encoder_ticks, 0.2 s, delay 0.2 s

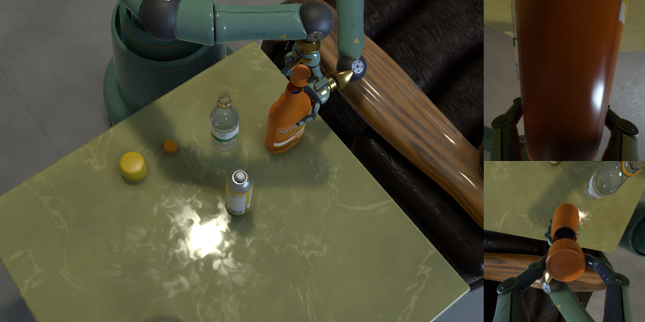R joints 118 6 -100 64 108 -89 -138, 497 28 283, 0 0 -100, -97 -26 0, 32, tips 0 -20 95, 0 23 96. L joints 81 30 -103 59 6 58 -31, 500 19 140, 0 -99 -13, 100 0 1, 55, tips 0 32 97, 0 -33 97. Torso joints 180. Camera 887 -448 1272, -29 25 -92, 60 80 3
3389,2112,905,2776,3276,1037,477,32,0,-20,95,0,23,96,2971,2393,871,2724,2113,2712,1698,55,0,32,97,0,-33,97,180

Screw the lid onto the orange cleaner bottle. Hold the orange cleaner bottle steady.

3369,2140,898,2800,3258,1055,472,17,0,14,74,0,-23,59,2969,2395,870,2721,2112,2712,1697,40,0,-7,81,0,20,65,180
